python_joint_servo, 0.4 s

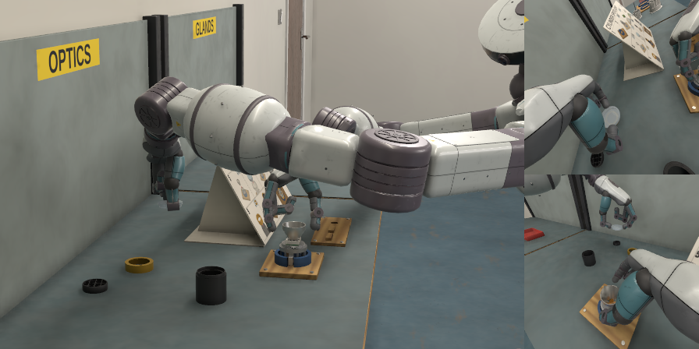R joints 110 21 -74 114 58 -61 75, 626 249 97, -25 48 -84, 89 46 1, 48, tips 21 11 153, 21 104 155, 8 55 92. L joints 130 60 -85 77 114 -71 -43, 838 414 154, 0 0 -100, -54 84 0, 27, tips 25 -26 133, 25 -91 135, 9 -56 79. Torso joints 278. Base. Camera 149 1928 600, 30 -93 -22, -95 -31 1
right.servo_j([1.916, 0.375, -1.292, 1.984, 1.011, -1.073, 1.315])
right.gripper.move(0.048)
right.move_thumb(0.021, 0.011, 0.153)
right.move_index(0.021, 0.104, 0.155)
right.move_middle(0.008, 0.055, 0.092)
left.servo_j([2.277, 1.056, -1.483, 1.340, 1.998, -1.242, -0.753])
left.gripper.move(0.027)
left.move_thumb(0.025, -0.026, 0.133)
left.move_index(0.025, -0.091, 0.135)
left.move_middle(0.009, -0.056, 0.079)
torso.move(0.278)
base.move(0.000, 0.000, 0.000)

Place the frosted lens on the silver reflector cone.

right.servo_j([1.927, 0.373, -1.283, 1.987, 1.023, -1.084, 1.317])
right.move_middle(0.008, 0.055, 0.093)
left.servo_j([2.278, 1.068, -1.481, 1.368, 1.993, -1.238, -0.735])
left.gripper.move(0.012)
left.move_thumb(0.025, -0.030, 0.132)
left.move_index(0.025, -0.086, 0.134)
